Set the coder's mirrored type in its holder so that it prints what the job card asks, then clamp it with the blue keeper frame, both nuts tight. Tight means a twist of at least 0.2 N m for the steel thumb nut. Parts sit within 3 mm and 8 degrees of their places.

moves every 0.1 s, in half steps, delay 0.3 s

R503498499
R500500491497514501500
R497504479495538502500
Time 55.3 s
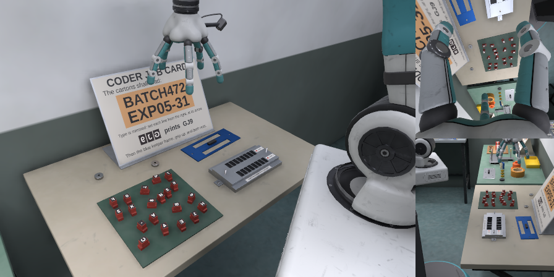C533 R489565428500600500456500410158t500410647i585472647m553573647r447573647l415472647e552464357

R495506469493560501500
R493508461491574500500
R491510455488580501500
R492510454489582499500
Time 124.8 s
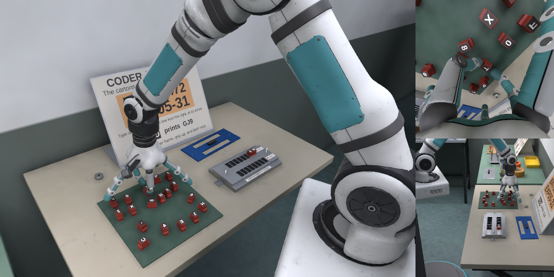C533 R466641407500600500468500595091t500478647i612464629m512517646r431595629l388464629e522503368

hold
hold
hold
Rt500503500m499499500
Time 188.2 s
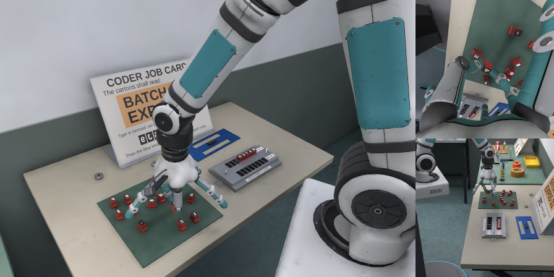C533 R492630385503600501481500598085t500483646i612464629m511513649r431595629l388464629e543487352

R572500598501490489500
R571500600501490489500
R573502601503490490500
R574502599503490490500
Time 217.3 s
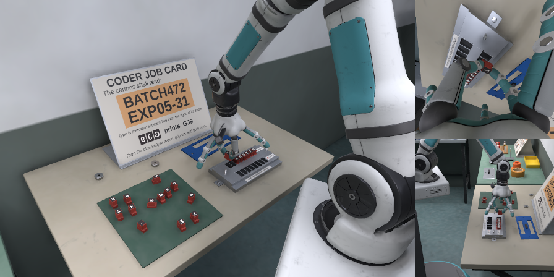C533 R528632439516598506464501593084t500484647i612464629m510514648r431595629l388464629e549494376

hold
hold
hold
hold
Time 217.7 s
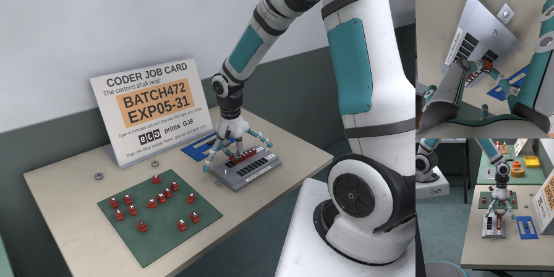C533 R529633439518598506462501592084t500484647i612464629m510514648r431595629l388464629e549494377

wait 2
R503496499502508501500
R503496499504516502500
R504502497504512502500
R503510499
R501512498
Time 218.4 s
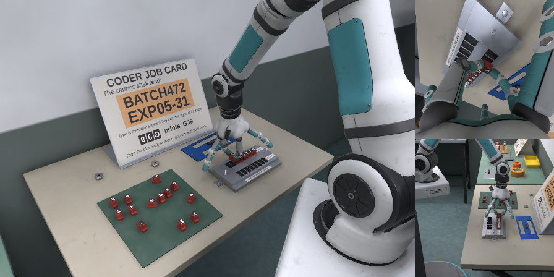C533 R529633439517598506467500595084t500484647i612464629m510514648r431595629l388464629e549494377

R501512498
R501510498
R501506498
hold
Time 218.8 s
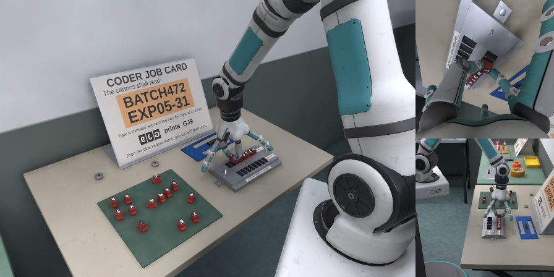C533 R529636439517598507469499595084t500484647i612464629m510514648r431595629l388464629e549495378

hold
R499498497
hold
hold
R500500500
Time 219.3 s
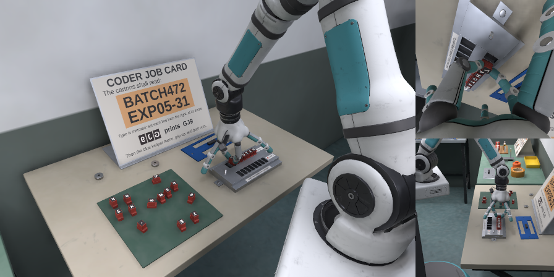C533 R529637439517598507469499595084t500484647i612464629m510514648r431595629l388464629e548496379

R499500502
R499500502
R500502500
R503502499
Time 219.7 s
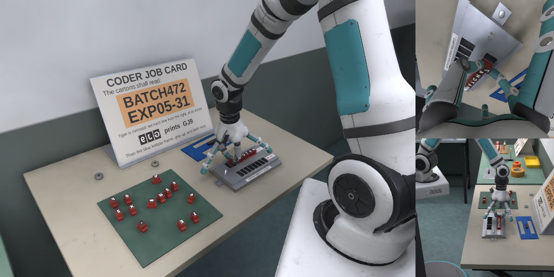C533 R529637439517598507469499595084t500484647i612464629m510514648r431595629l388464629e548496379

hold
Rt500500499m498497499
Rt500499499
Rt500499499
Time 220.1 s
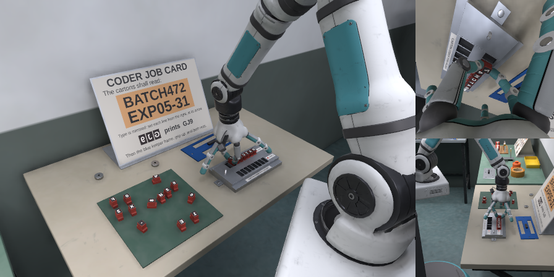C533 R529637439517598507469499595084t500484647i612464629m510514648r431595629l388464629e548496379

R501500498m498496498
R503502499499500502500t500501500
R505502498498500508500t500503500m499496498
R507504499497500516500
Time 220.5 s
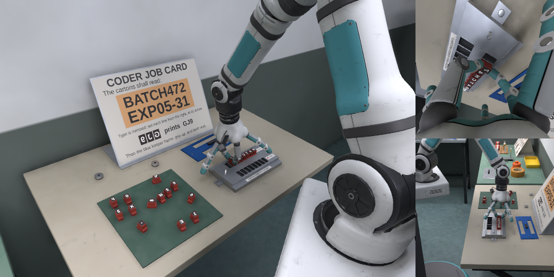C533 R529637440517598507469499595084t500482646i612464629m509513648r431595629l388464629e548496379

R511506501497498523500
R511504501497498523500
R509502500497500519500
R504502500498500513500
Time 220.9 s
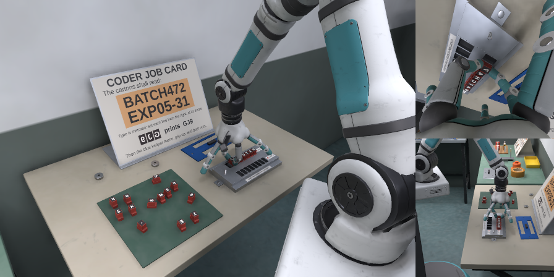C533 R529638439509599505469498595084t500483647i612464629m509512648r431595629l388464629e551496380

R503500499499500506500
Rt500501500m498498499
Rt500501499
Rm497497498
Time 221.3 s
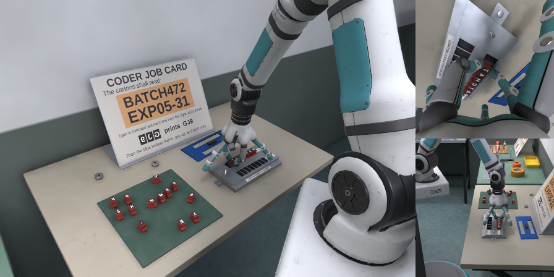C533 R530639440497600503469496595084t500483647i612464629m509512648r431595629l388464629e554495380

hold
hold
Rm498496498
Rm499496498
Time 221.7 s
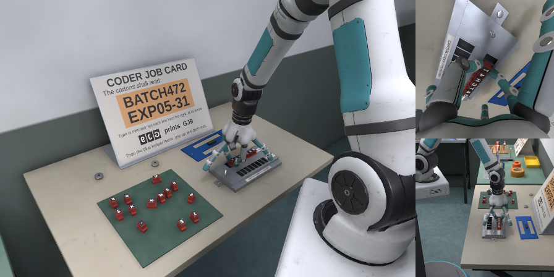C533 R530639440497600503469496595084t500482647i612464629m509513648r431595629l388464629e554495380

R502500496
hold
hold
hold
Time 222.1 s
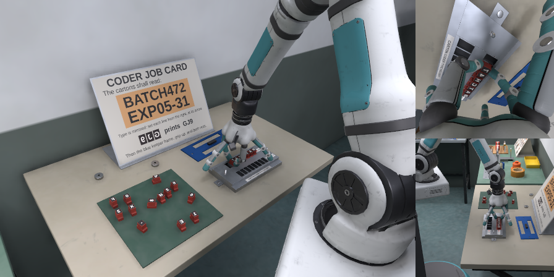C533 R530639440497600503469496595084t500482647i612464629m509512648r431595629l388464629e554495380

Rt500498500m501501500
hold
Rm501501500
R501498498t500498500m501501500
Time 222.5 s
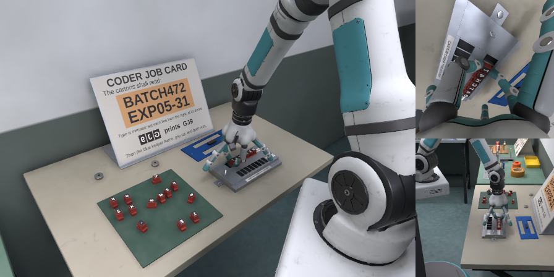C533 R530639440497600503469496595084t500483647i612464629m509513648r431595629l388464629e554495380

Rm501501500
Rt500498500
Rt500498500
Rt500497500
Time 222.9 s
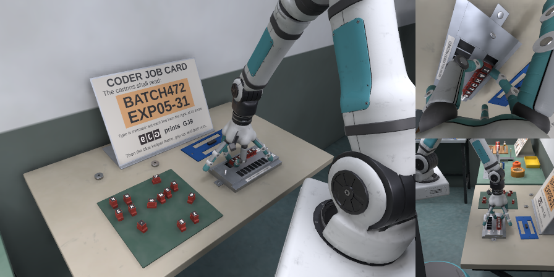C533 R530639439497600503469496595087t500480646i612464629m511514648r431595629l388464629e554495380

Rm501502500
Rt500499500
hold
Rm501501500
R501494498m501501500
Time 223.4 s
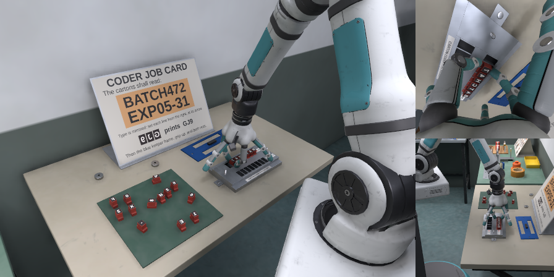C533 R530639439497600503469496595091t500477646i612464629m512516648r431595629l388464629e554495380

R496474496
R486456488
R458462468
R429482445m500500499
R408496432498500499500
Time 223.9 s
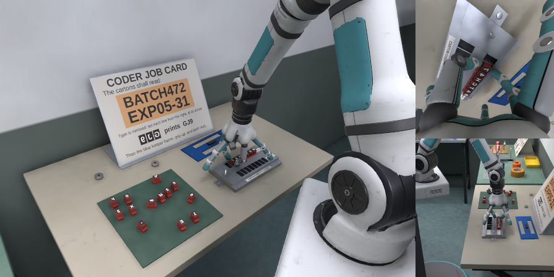C533 R529636439497600503469496595091t500477646i612464629m512517648r431595629l388464629e555493377

R401500429
R399500425
R399500425497502501500
R399500425m500499500
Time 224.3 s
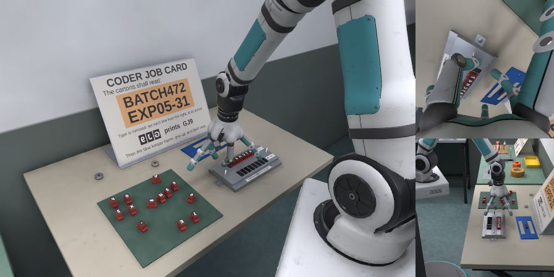C533 R513632427498600503469496595091t500477646i612464629m512517647r431595629l388464629e548491370

R399500425497500501500
R398498427498500499500
R398500427
R398500427497500501500
